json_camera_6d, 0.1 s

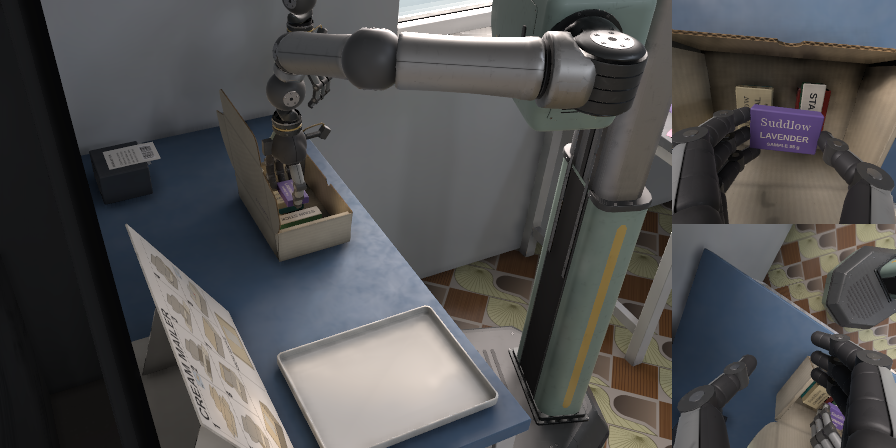R -79 -303 1745, -1 78 63, 88 30 -37, 59, tips 0 -39 145, 23 37 146, 0 37 146, -23 38 146. L -99 -75 1596, -1 78 62, 42 57 -71, 70, tips 0 45 145, 23 -42 147, 0 -43 147, -23 -34 146. Base. Camera 1820, 1 -78 -62
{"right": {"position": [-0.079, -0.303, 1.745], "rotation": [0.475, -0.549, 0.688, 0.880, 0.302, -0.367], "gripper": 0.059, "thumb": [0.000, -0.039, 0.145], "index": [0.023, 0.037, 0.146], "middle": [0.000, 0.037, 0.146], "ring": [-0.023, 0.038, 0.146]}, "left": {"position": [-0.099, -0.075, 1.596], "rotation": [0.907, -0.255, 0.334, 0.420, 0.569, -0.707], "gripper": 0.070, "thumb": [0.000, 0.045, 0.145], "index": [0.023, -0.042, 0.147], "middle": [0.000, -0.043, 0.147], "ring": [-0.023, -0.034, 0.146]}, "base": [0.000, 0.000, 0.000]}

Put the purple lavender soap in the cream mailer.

{"right": {"position": [-0.079, -0.303, 1.745], "rotation": [0.474, -0.550, 0.688, 0.880, 0.302, -0.366], "gripper": 0.060, "thumb": [0.000, -0.040, 0.145], "index": [0.023, 0.038, 0.147], "middle": [0.000, 0.038, 0.146], "ring": [-0.023, 0.038, 0.146]}, "left": {"position": [-0.099, -0.058, 1.608], "rotation": [0.906, -0.255, 0.338, 0.423, 0.571, -0.703], "gripper": 0.055, "thumb": [0.000, 0.032, 0.144], "index": [0.023, -0.030, 0.146], "middle": [0.000, -0.029, 0.145], "ring": [-0.023, -0.034, 0.146]}, "base": [0.000, 0.000, 0.000]}
